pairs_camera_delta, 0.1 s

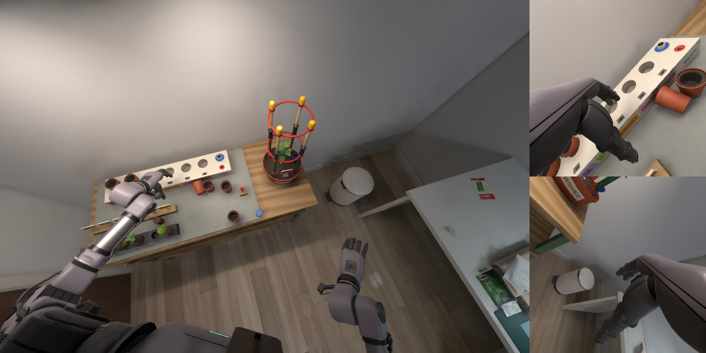R 333 311 686, 55 22 80, 12 -97 19, 96, tips 15 -12 123, 26 105 124, 5 106 125, -16 106 122, -40 102 103. L -462 45 825, -1 40 92, 1 92 -40, 94, tips 15 7 124, 25 -101 125, 5 -103 125, -11 -40 66, -27 -37 60. Base. Camera 924, 0 -40 -92

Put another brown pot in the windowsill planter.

R: position x=+0 y=+0 z=+0 | L: position x=+23 y=-2 z=+6 rotation rx=+0.0 ry=+2.0 rz=+4.6 grip=-18 thumb thumb_x=+0 thumb_y=-11 thumb_z=+0 index index_x=-1 index_y=+10 index_z=+0 middle middle_x=+0 middle_y=+10 middle_z=+0 ring ring_x=+0 ring_y=+0 ring_z=+1 little little_x=+0 little_y=+0 little_z=+0 | base forward=+0 left=+0 turn_left=+0.0
